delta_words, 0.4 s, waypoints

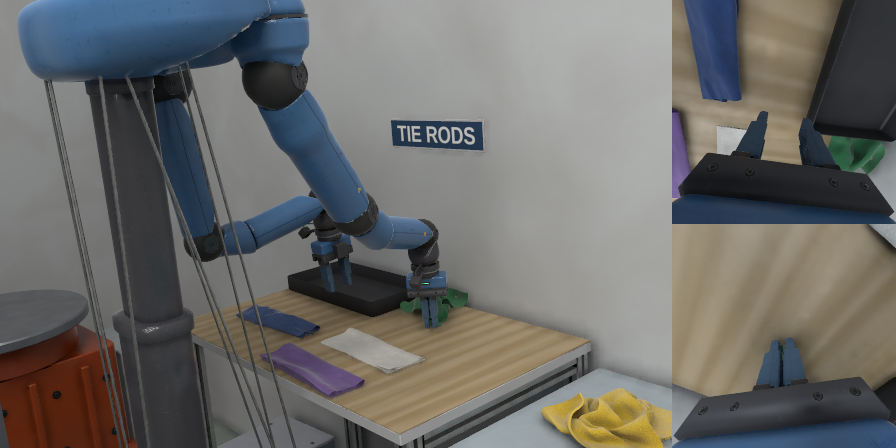R 172 670 1824, 3 100 0, -98 3 20, 8. L -48 579 1919, 8 100 5, 79 -10 61, 45. Base. Camera 1544, -2 22 98, 100 9 0

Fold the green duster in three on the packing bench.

R right 2 down 2 near 1 tipnear 1 close 3 L right 0 B500500500
